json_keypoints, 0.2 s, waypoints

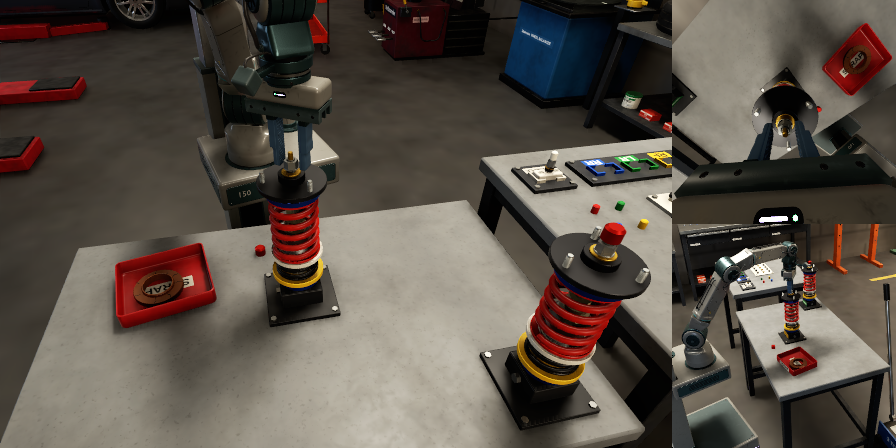R 598 -72 301, 0 -1 -100, -73 -68 1, 31. Base. Camera 1134 -256 618, -71 34 -62, 43 90 0
{"arm": {"points": [598.3, -71.7, 421.4, 616.4, -54.8, 301.2, 579.1, -89.9, 301.6]}, "base": [0.0, 0.0, 0.000]}

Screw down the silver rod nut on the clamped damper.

{"arm": {"points": [598.1, -71.4, 421.6, 605.0, -65.4, 301.6, 590.4, -79.3, 301.7]}, "base": [0.0, 0.0, 0.001]}
